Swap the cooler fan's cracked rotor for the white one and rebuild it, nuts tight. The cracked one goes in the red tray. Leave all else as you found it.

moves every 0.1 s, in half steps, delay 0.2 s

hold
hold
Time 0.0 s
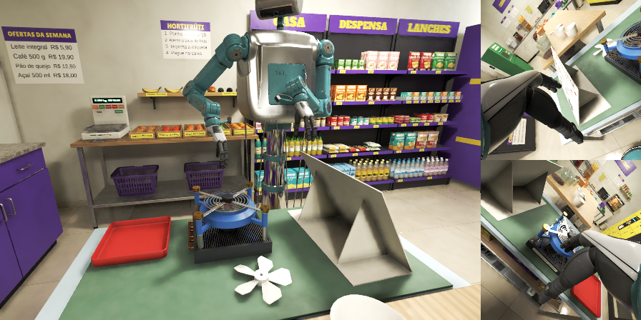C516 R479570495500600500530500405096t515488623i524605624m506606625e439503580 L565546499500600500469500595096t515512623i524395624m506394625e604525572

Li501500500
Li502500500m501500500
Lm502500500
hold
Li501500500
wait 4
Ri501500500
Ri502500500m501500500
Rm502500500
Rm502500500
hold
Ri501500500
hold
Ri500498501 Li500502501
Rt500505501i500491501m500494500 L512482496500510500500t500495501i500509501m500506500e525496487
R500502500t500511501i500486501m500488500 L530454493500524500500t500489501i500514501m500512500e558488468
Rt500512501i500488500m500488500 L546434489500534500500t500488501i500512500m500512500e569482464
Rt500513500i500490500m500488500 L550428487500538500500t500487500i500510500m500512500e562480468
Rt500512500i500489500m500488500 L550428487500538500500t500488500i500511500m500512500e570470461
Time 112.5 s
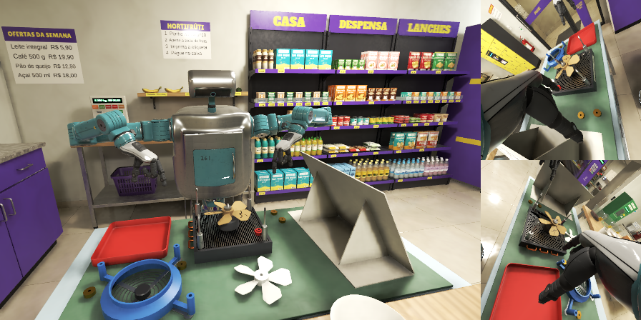C516 R424573440500600501595500470071t515488623i515606623m506543575e345542486 L539573474500600500565500576063t515508624i515404625m506456574e599533548

L433500451500464500500t500490497i501512484
L433500449498462500500t500490491i501511489
L433500449498462502500t501488483i501505495
L433500451498462502500t500490486i500502499
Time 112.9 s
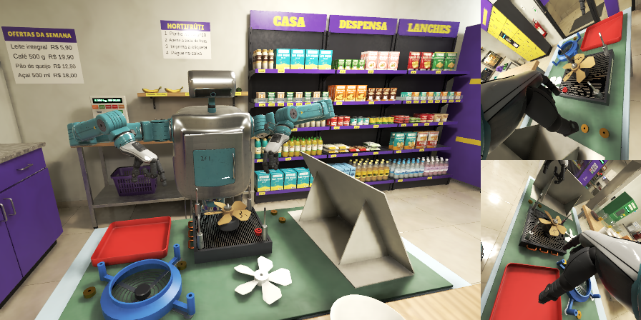C516 R424573440500600501595500470071t515488623i515606623m506543575e345542486 L526573464501600501543499590038t515493621i516423609m506456574e593522531

L433500451500462500500t500490491i500503500e429454413
L431500448500462500500t499500503i500505499m500500499e421456418
L431500448498462500500t500500499i500502500m501500500e414464422
L433500449498462500500t501499498i500499499e411476428
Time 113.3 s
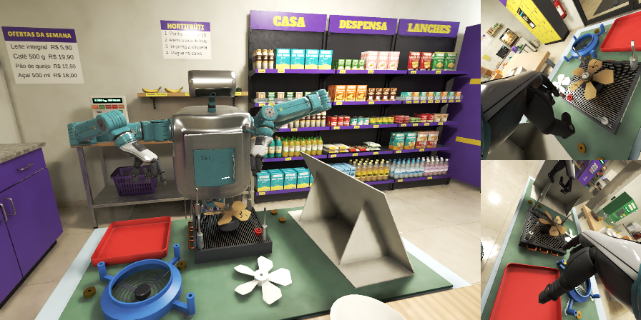C516 R424573440500600501595500470071t515488623i515606623m506543575e345542486 L511573453500600501516499599024t516481608i517428608m506456574e578512512

L433500451498462502500t501495496i501503498m500500499e408482435
L435500451498464502500t500501499i500499500m499500500e406488443
L440506454500464500500t500499500i500499501e408494452
L456522466500466500500t500496499i500503500m500500499
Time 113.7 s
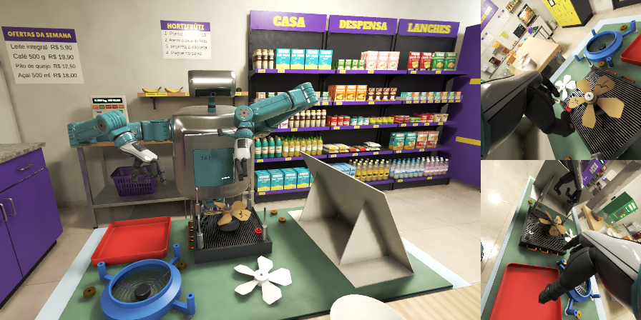C516 R424573440500600501595500470071t515488623i515606623m506543575e345542486 L497573442500600500488500599022t516480606i517429606m506456574e558508498

L474542480498470500500t500498500i499500500m500500501
L490560492498476500500t500497499i500502499m501500500
L497572497498482500500t500501500i499498500m500500501
L500566500
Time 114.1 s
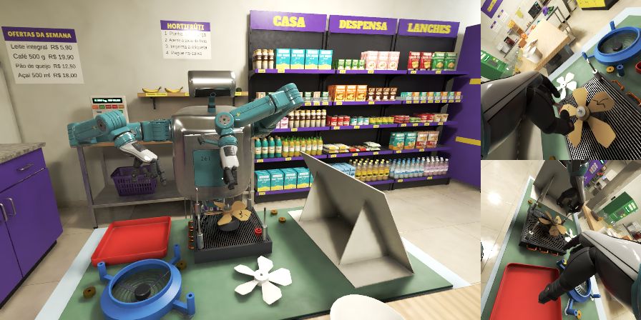C516 R424573440500600501595500470071t515488623i515606623m506543575e345542486 L490582437500600500466500594020t516478606i517429607m506456574e545511490

L500548502i500498501e492516490
L500524502e497504497
hold
hold
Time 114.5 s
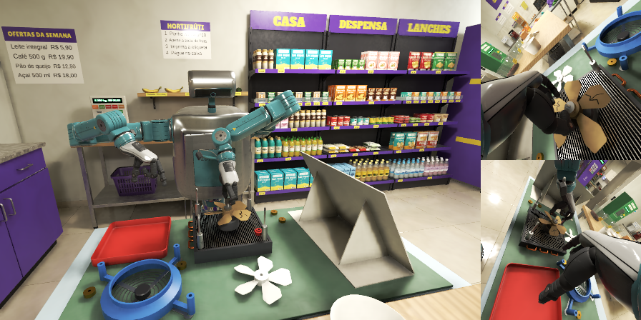C516 R424573440500600501595500470071t515488623i515606623m506543575e345542486 L490592437500600499462501593021t516478606i517428608m506456574e543516487

hold
hold
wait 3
L502512500502500500500
L502526500
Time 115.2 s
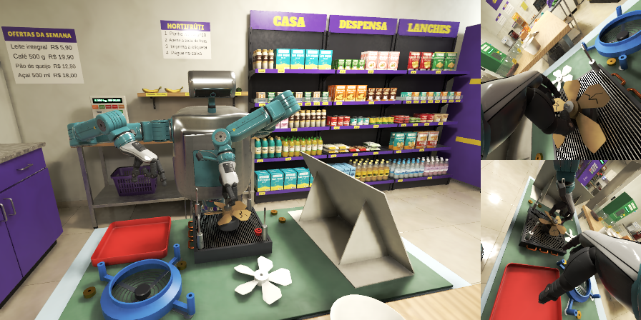C516 R424573440500600501595500470071t515488623i515606623m506543575e345542486 L490592437500600499463501593021t516479606i517428608m506456574e543516487

L502530500
L500524502
L500514502
hold
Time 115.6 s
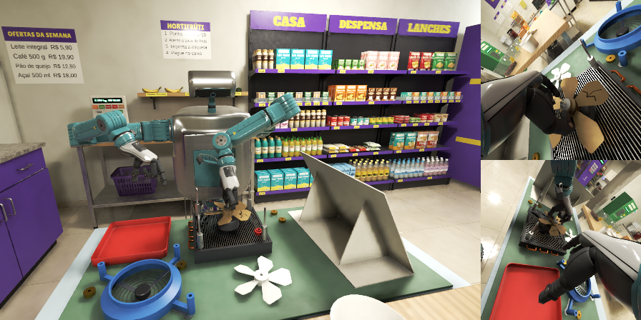C516 R424573440500600501595500470071t515488623i515606623m506543575e345542486 L490597437500600500463500593021t516479606i517428608m506456574e543519486

L500502500
hold
L500500500t501499500i500502500
Lt501495500i500505500
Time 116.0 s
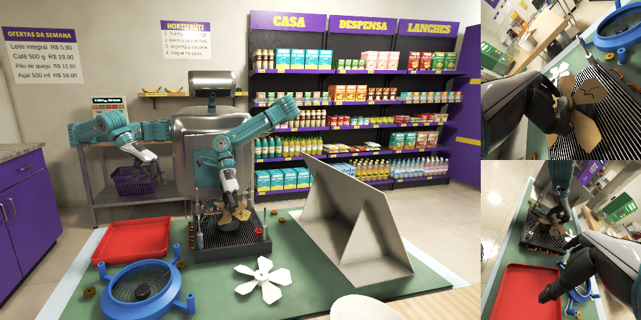C516 R424573440500600501595500470071t515488623i515606623m506543575e345542486 L490598437500600500463500593021t516479606i517428608m506456574e543519486

hold
L500498500500498500500i500505500
Li501505500
Lt500498500i501505500
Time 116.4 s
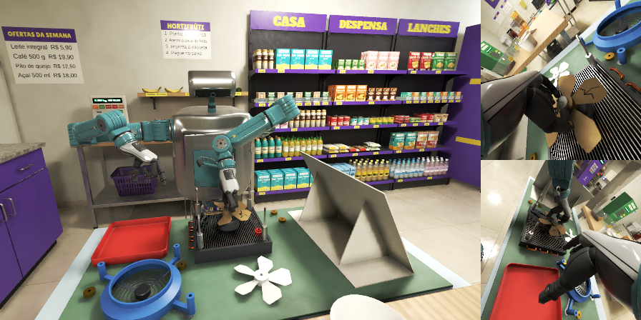C516 R424573440500600501595500470071t515488623i515606623m506543575e345542486 L490598437500600500462500593015t517474606i517432608m506456574e543519486

Lt500498500i500505500
Lt501497501i500500499
Lt500500499i500502499
Lt500497499i501505498m500500497
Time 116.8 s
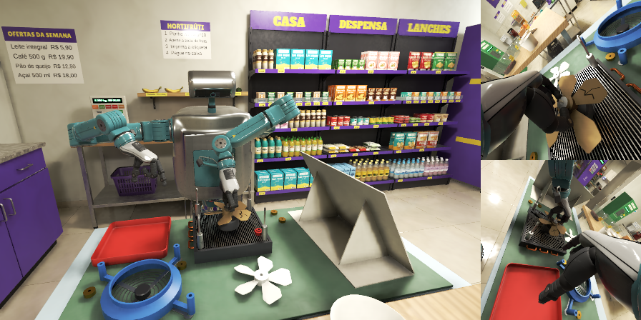C516 R424573440500600501595500470071t515488623i515606623m506543575e345542486 L490598437500600500462500592011t517472607i518436608m506456574e542519486

Lt500495498i501508497
L500502500m500500497
Lt501493498i502508497m500500497
Lm500500497
Lm500500497
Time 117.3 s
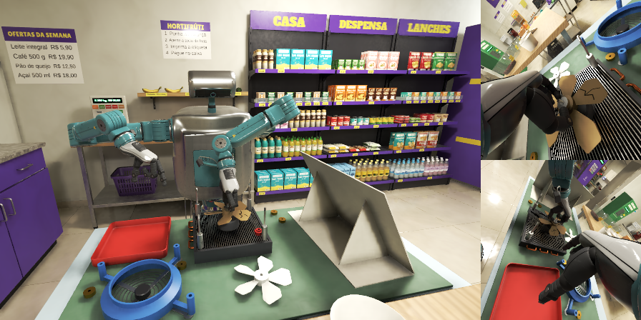C516 R424573440500600501595500470071t515488623i515606623m506543575e345542486 L490598437500600500462500592010t517471606i518437608m506456571e542519486

Li501509496m500500497
hold
Lt501494497m500500497
hold
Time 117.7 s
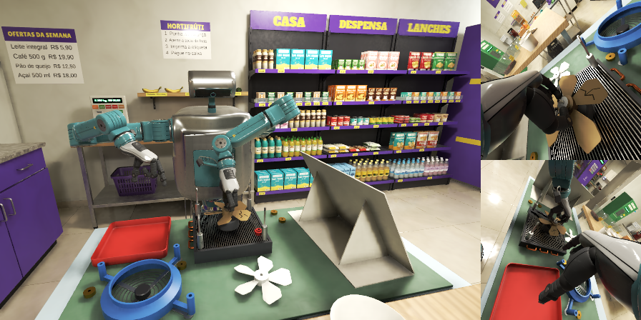C516 R424573440500600501595500470071t515488623i515606623m506543575e345542486 L490598437500600500462500592010t517471606i518436608m506456567e542519486

L500490500m500499497
L500468500
L500438500
L500414500e510456522
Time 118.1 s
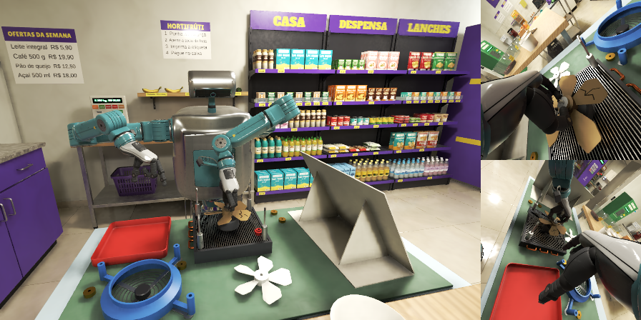C516 R424573440500600501595500470071t515488623i515606623m506543575e345542486 L490596437500600500462500592010t517471607i518437608m506456564e543518487

L500400498e510448529
L502398498e508452528
L513414507e518462528
L529436516e530468531
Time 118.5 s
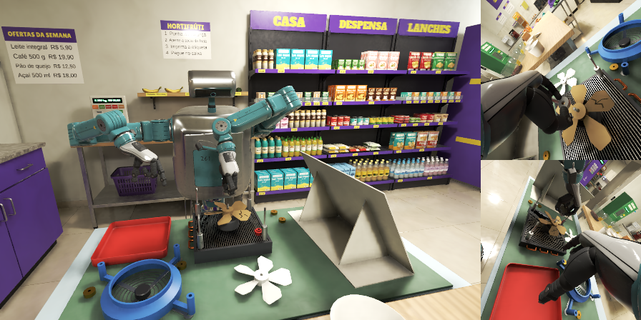C516 R424573440500600501595500470071t515488623i515606623m506543575e345542486 L491578437500600500462500592010t518471607i518437608m506455563e545508492

L551462531e552478536
L573484542e570486544
L585498551
L591500554
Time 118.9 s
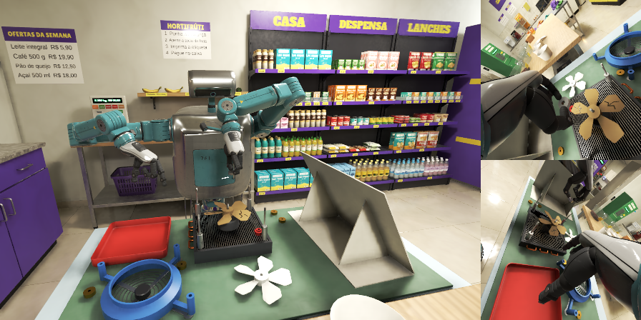C516 R424573440500600501595500470071t515488623i515606623m506543575e345542486 L498566442500600500462500593010t518471607i518437608m506455563e555503500

L589506554
L585520553e577520559
L570542544e565526549
L551568531e546536524
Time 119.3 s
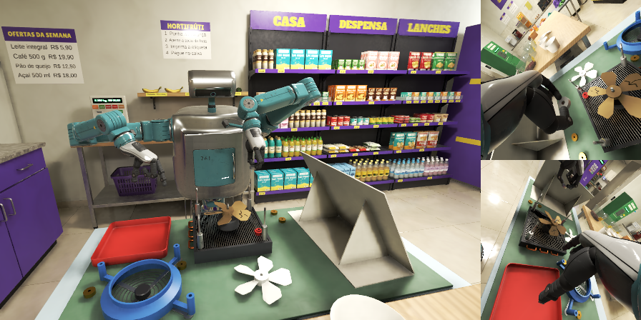C516 R424573440500600501595500470071t515488623i515606623m506543575e345542486 L517567454500600500462500592010t518471607i518437608m506455563e574506513

L529590516e529542498
L513600507e511548476
L502604502e500550463
L498606502e496552460
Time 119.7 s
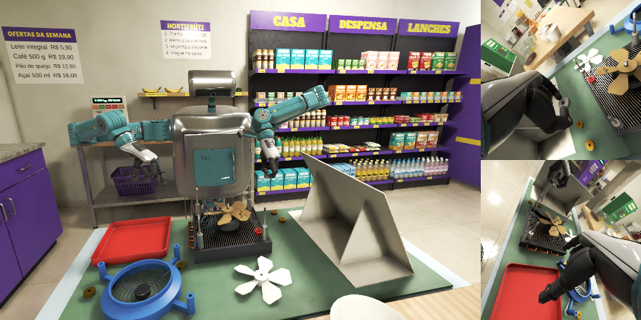C516 R424573440500600501595500470071t515488623i515606623m506543575e345542486 L527582459500600500462500592010t518471607i518437608m506455563e581515514

Re500502500 L500606502e494556462
R500500500 L500606500
L500600500e498582471
Re497494503 L500592502
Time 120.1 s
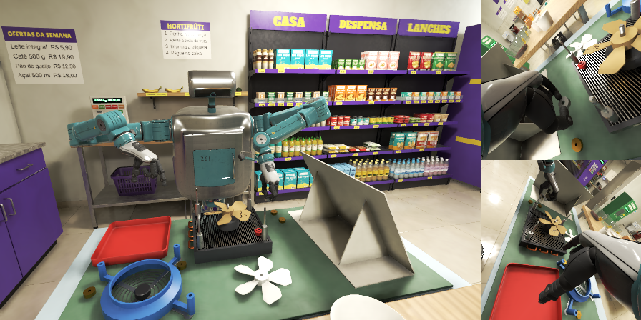C516 R424573440500600501595500470071t515488623i515606623m506543575e345542486 L527605460500600501462500592010t518471607i518437608m506455563e579527505

L500574502
L500552500e501546494
L500530500e506536501
hold
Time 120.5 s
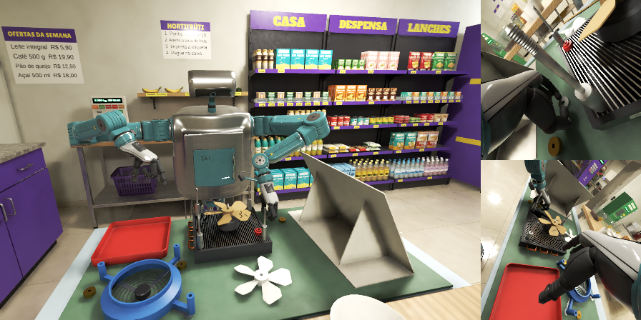C516 R424573440500600501595500470071t515488623i515606623m506543575e345541486 L527623460500600501462500592010t518471607i518437608m506455563e579541502

hold
hold
L503506503
hold
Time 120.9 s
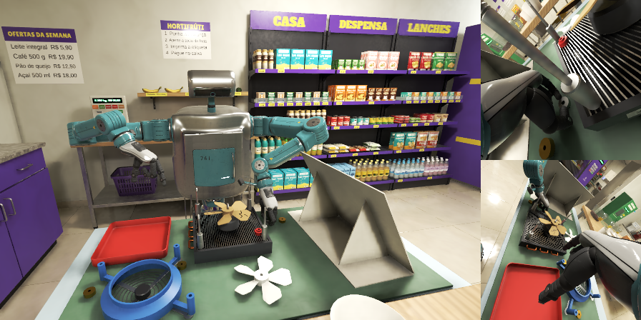C516 R424573440500600501595500470071t515488623i515606623m506543575e345541486 L527625459500600500462501592010t518471607i518437608m506455563e579542502

R504500499t500508502i500492502 Lt500495497i501507497
R523500497500502500500t500513502i500485502 L503508505t500498499i501503499
R548500496t501514500i500483496 Lt500501500i500499500
R566500496500502500500t500512495i500487491 Lt500502500
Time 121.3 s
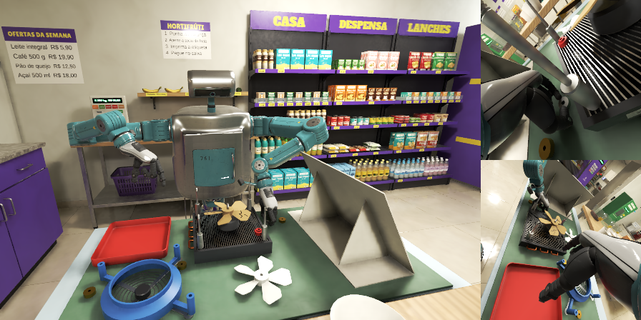C516 R425573440500600501595500469060t515495624i515597625m506543575e346541485 L527625459500600499462501592010t518471607i518437608m506455563e579542502

R577500494500504500500t500510490i500489484 L503504503t500503500i500498500
R585500494t501511484i500496492 L505480503504506501500t500503500i500497500
R587498494498504500500t500505491i501497493 L505448503502514500500t499505500i499494500m500500501
R585496496t500504494i500499498e557482453 L500422500500524502500t499508500i499491499m500501505e525444536
